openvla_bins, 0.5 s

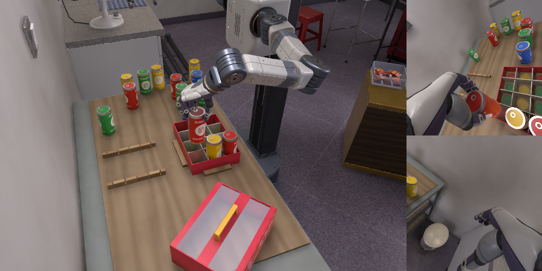R -286 -624 1496, 0 75 66, -94 23 -26, 96, tips 15 -12 123, 21 106 124, 4 106 125, -13 107 122, -28 104 102. L -20 -64 959, 0 75 66, 90 28 -32, 45, tips 15 -16 125, 24 -76 125, 6 -76 125, -10 -43 56, -22 -42 51. Camera 1649, 0 -75 -66

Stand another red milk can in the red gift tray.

128 128 128 128 128 128 255 128 128 128 128 128 128 128 128 128 128 128 128 128 128 128 128 149 145 128 129 127 80 130 128 128 128 128 128 128 128 128 128 128 128 128 128 128
